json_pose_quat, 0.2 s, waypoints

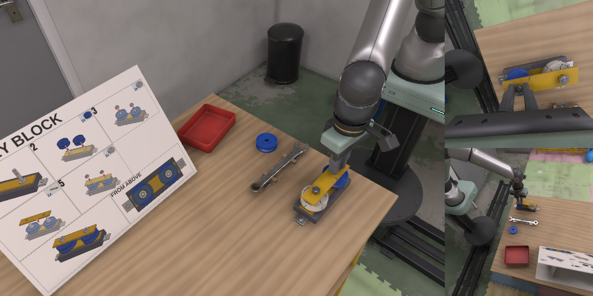R 588 36 76, 0 0 -100, 99 -13 0, 16. Camera 1095 220 662, -46 -52 -72, -70 71 -6
{"arm": {"position": [0.588, 0.036, 0.076], "rotation": [0.002, 0.751, 0.660, -0.001], "gripper": 0.016}}

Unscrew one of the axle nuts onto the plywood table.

{"arm": {"rotation": [-0.002, 0.565, 0.825, 0.000], "gripper": 0.013}}
